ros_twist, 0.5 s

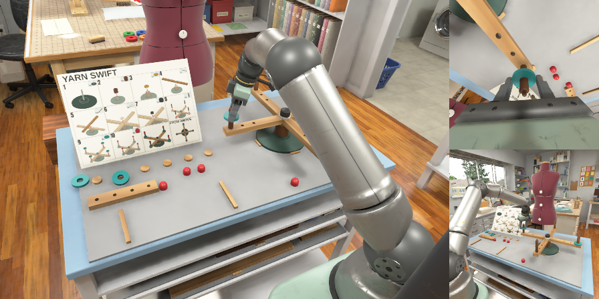R 662 29 165, 13 23 -97, -87 50 0, 50. Base. Camera -119 446 714, 70 -36 -62, -42 -91 5

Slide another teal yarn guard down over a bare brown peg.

twist: {linear: {x: 0.000, y: 0.002, z: -0.079}, angular: {x: 0.00, y: 0.00, z: 0.00}}
gripper: {position: 0.041}
cmd_vel: {linear: {x: 0.000, y: 0.000}, angular: {z: 0.000}}
